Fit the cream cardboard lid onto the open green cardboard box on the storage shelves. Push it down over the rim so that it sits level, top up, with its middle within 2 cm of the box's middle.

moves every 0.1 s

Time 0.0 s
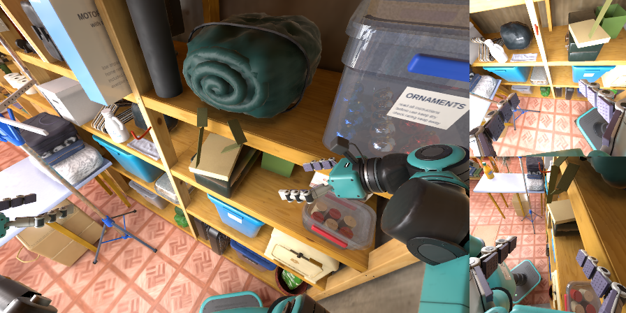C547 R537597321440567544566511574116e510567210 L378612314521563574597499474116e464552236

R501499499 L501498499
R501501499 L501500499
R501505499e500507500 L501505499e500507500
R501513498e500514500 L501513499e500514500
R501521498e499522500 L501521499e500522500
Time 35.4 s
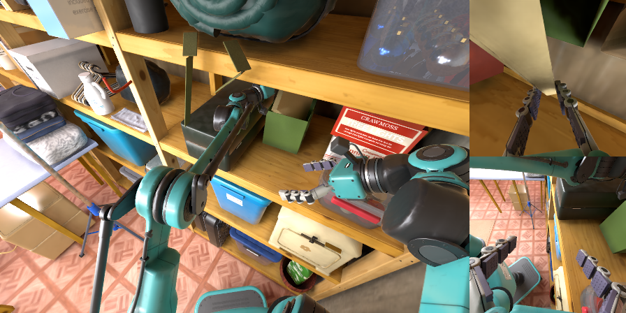C547 R537597321440567544566511574116e509567209 L551583438575493566447552567030e470574295

L494501502494498496500
L494500505495496497500
L494499508495495498500
L494499509495494498500
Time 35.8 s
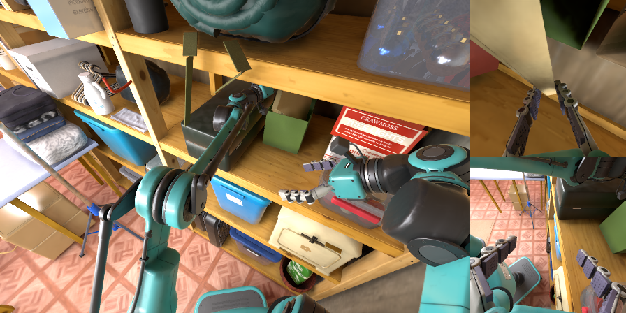C547 R537597321440567544566511574116e509567209 L549584440572494569446557562030e470574295

L494499510494494498500
L494500510495494498500
L494500509495494498500
L495500508496495498500
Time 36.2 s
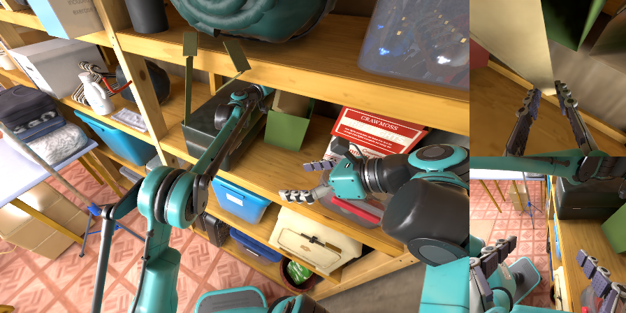C547 R537597321440567544566511574116e509567209 L547584444568497573444562555030e471575296

L496499506497496499500
hold
hold
L499498499499499500500
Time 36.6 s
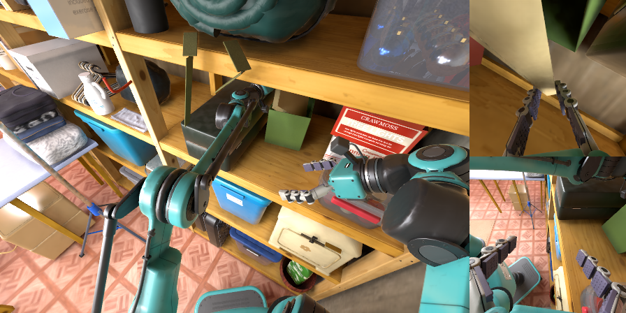C547 R537597321440567544566511574116e509567209 L547585445566498575443563552030e471575296

L499498499
hold
hold
L499497500498502498500
L498497501495504496500
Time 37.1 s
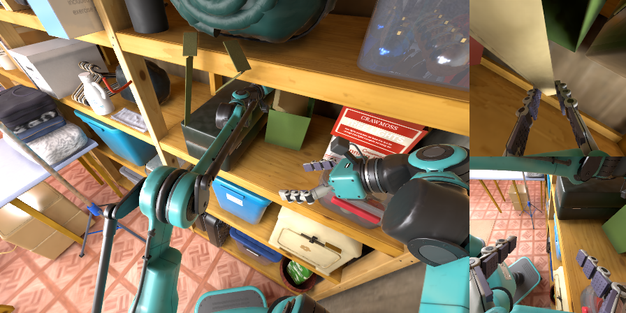C547 R537597321440567544566511574116e509567209 L547585445566498575443564551030e471575296

L498495503491508492500
L498495504488510490500
L498497504485511488500
L499501504483510488500
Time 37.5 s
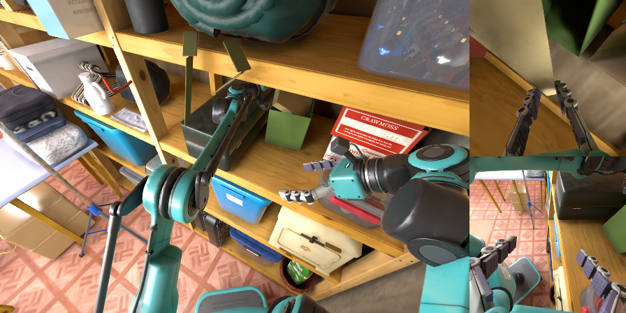C547 R537597321440567544566511574116e509567209 L547584447572500569454575548030e470579300

L500504503482508488500
L501507503481505488500
L502509502481503488500
L503511502481502488500
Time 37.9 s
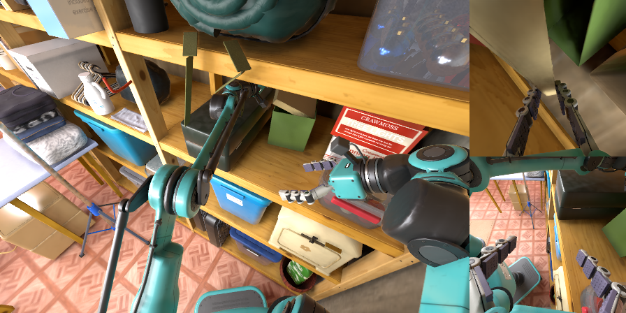C547 R537597321440567544566511574116e509567209 L547586448577504563467588534030e470583304

L504513502481502489500
L506515502481503489500
L507516502481504489500
L507516501481504490500
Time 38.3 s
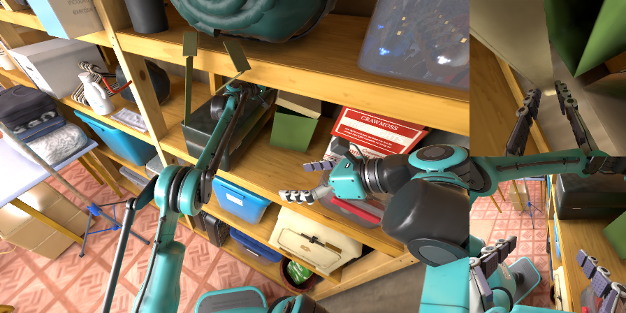C547 R537597321440567544566511574116e509568209 L549591450580507560479596516030e471587308

L506514501483503492500
L504511500486503494500
L502506499491502496500
hold
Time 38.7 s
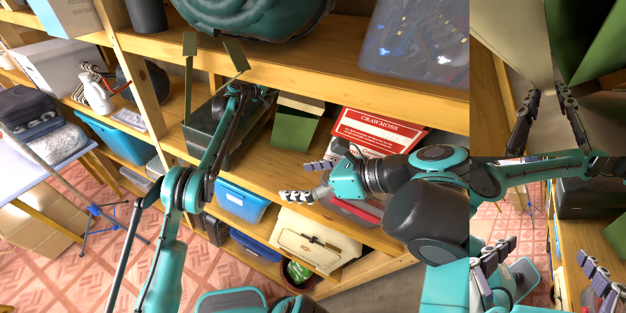C547 R537597321440567544566511574116e509567209 L551596450582511556487599500030e471592311

L500500498
hold
hold
hold
L500498497
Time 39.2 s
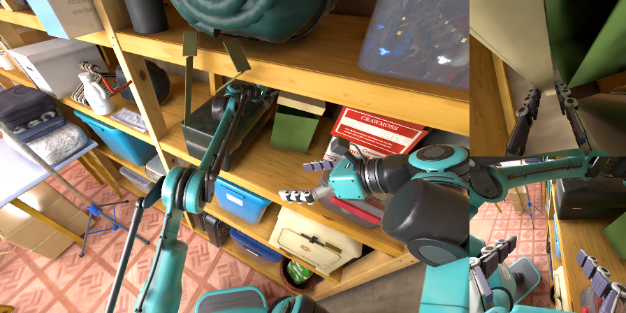C547 R537597321440567544566511574116e509568209 L551596450583511555488599499030e471593311

L501498496499500501500
L502500495499500503500
L502503495498500504500
L500504496499500504500
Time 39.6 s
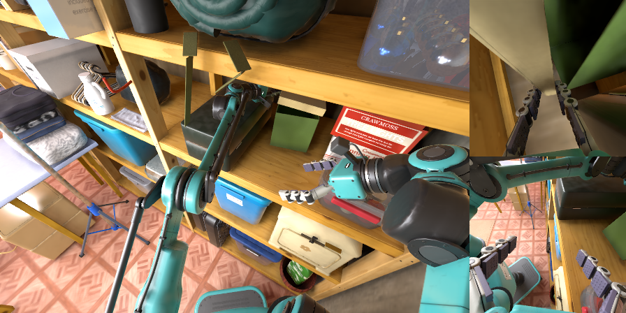C547 R537597321440567544566511574116e509567209 L552597449582513555485599498030e472592311

L498505496499500503500
L495503496500500502500
L493502496501500501500
L493501497503500501500
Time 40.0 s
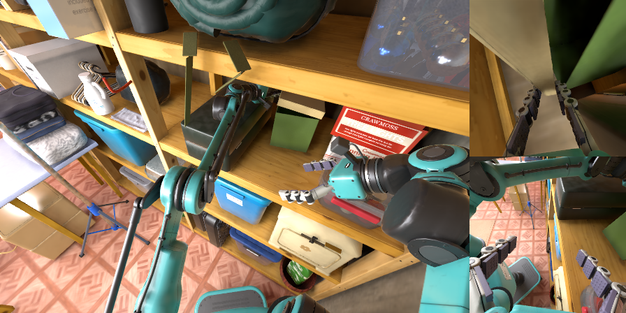C547 R537597321440567544566511574116e509567209 L551599449582516555482598497030e471591310

L494501498504500501500
L496502500505500501500
L497502502504500501500
L497502505503500502500
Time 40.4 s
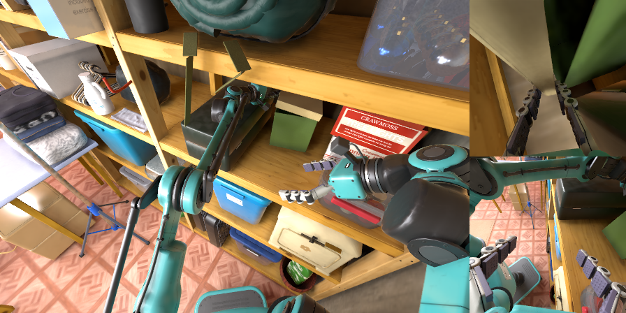C547 R537597321440567544566511574116e509567210 L550599449582514556482598501030e471590310

L497502507
L498501508
L498501507
hold
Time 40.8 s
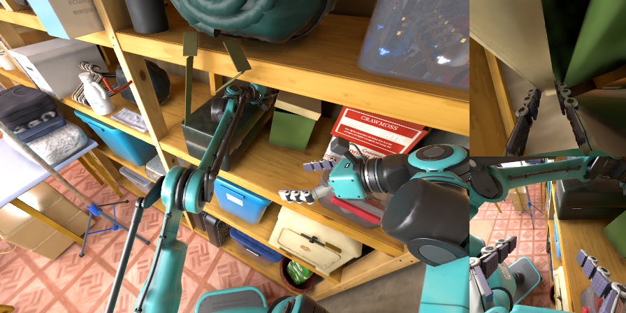C547 R537597321440567544566511574116e510567210 L550600451582514555482598502030e471594312

hold
hold
hold
L499499499501500501510
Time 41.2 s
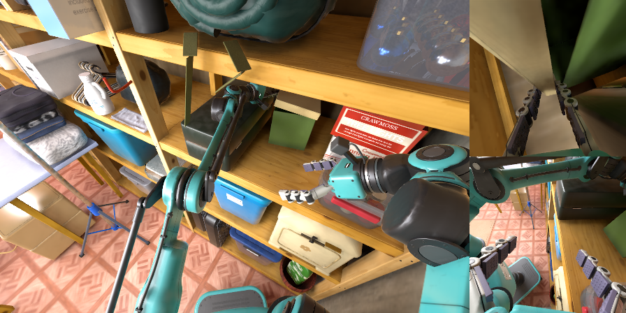C547 R537597321440567544566511574116e510567210 L550600452582514555482598502030e471594313

L499497498501500501507
hold
hold
hold
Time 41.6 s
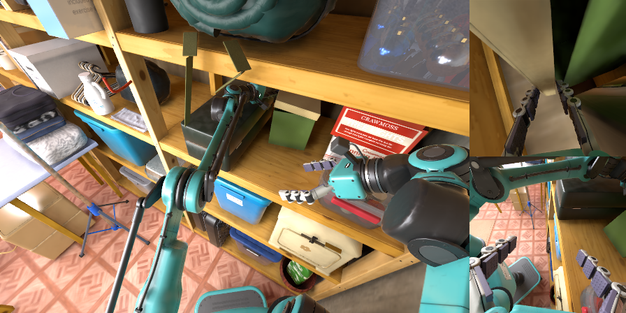C547 R537597321440567544566511574116e509567209 L550600451582514555481598503037e471594312

hold
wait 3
L497497498
L493496497
L487495496
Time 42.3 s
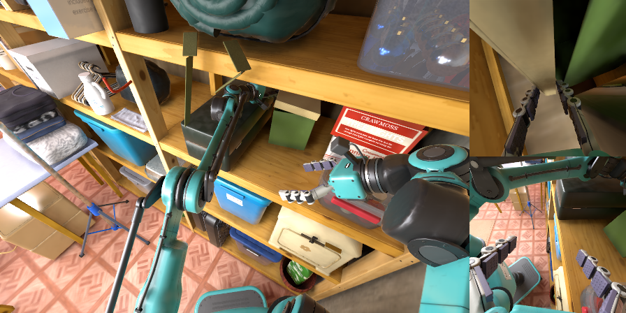C547 R537597321440567544566511574116e509567209 L549599451582514556481598503037e471593312

L482493494499498499463
L482489493499495499500
L486485491498490498500
L492481490497485497500
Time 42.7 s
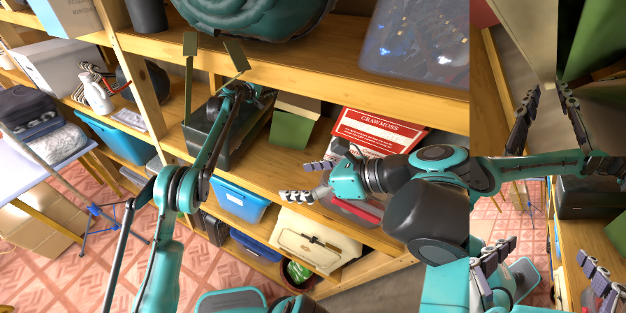C547 R537597321440567544566511574116e510567209 L544597450580514559482598501026e469587308

L498478488497480496500
L502476487497478494500
L506476485498477494500
L511481482498479494500
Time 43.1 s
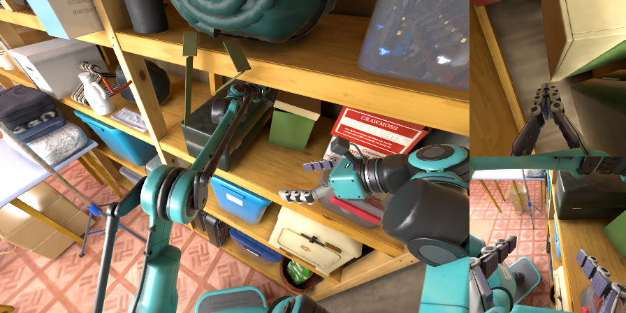C547 R537597321440567544566511574116e509567209 L544591447566512574488599494000e471576297

L518486480498483495500
L527492477499488497500
L534498477499492498500
L537503478497496500500
